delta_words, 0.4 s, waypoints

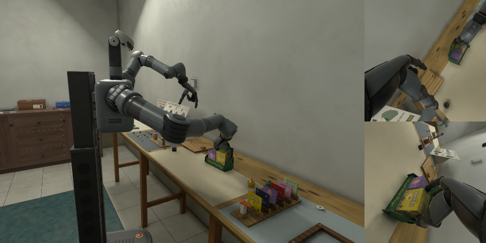R 243 417 1135, 42 86 30, -49 -6 87, 39, tips 17 10 121, 27 87 122, 6 45 63, -14 43 57. L 40 181 1346, -21 98 -3, -97 -21 -15, 60, tips 17 6 124, 28 -98 125, 6 -44 74, -13 -40 66. Base. Camera 518, 0 21 98, 100 -2 0

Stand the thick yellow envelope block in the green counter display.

R left 1 up 2 near 2 close 14t501503500i499495500m500500500r500500500 L right 0 open 1i500500500m500500499r500500499 B500500500
